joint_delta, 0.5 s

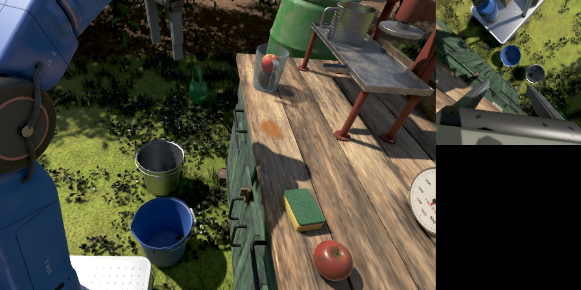R joints -69 5 66 -3 105 32, 483 453 1093, 7 5 -100, -59 81 0, 104. Camera 572 -263 1392, 8 74 -67, 100 -3 9

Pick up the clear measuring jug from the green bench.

R597553456513451233480
